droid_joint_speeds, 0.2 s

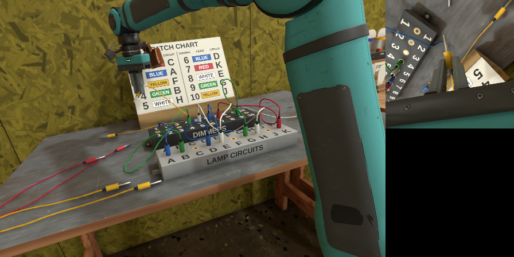R joints -11 11 83 -1 86 66, 759 131 184, 2 -1 -100, 82 57 1, 12. Camera 4 355 312, 81 -46 -36, -53 -84 -11

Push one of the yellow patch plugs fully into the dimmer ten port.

[0.14, -0.28, 0.30, -0.24, -0.37, -1.14, 1.00]
